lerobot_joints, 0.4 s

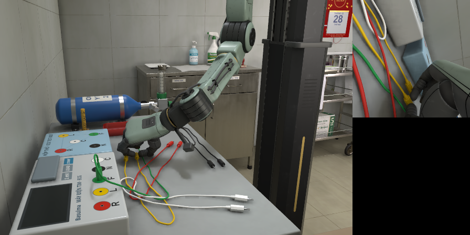R joints -51 -6 74 -61 -71 64, 425 123 7, 17 -55 -82, 98 4 18, 0, tips 21 41 129, 25 68 131, 8 52 86, -14 48 76. Torso joints 841. Base. Camera 435 1000 385, -15 -95 -29, -99 15 0
{"j1.pos": -51.3, "j2.pos": -6.2, "j3.pos": 73.8, "j4.pos": -61.2, "j5.pos": -71.0, "j6.pos": 63.9, "grip.pos": 0, "thumb_x.pos": 21.1, "thumb_y.pos": 41.2, "thumb_z.pos": 128.6, "index_x.pos": 24.5, "index_y.pos": 67.6, "index_z.pos": 130.5, "middle_x.pos": 8.2, "middle_y.pos": 51.6, "middle_z.pos": 86.5, "ring_x.pos": -13.5, "ring_y.pos": 48.5, "ring_z.pos": 76.1, "t1.pos": 840.7, "forward.pos": 0.0, "left.pos": 0.0, "turn_left.pos": 0.0}

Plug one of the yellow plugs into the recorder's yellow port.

{"j1.pos": -51.3, "j2.pos": -7.0, "j3.pos": 76.7, "j4.pos": -60.5, "j5.pos": -72.2, "j6.pos": 61.8, "grip.pos": 0, "thumb_x.pos": 22.7, "thumb_y.pos": 46.1, "thumb_z.pos": 127.0, "index_x.pos": 25.6, "index_y.pos": 63.2, "index_z.pos": 128.5, "middle_x.pos": 8.2, "middle_y.pos": 51.9, "middle_z.pos": 80.1, "ring_x.pos": -13.5, "ring_y.pos": 49.5, "ring_z.pos": 71.2, "t1.pos": 840.6, "forward.pos": 0.1, "left.pos": 0.0, "turn_left.pos": 0.0}
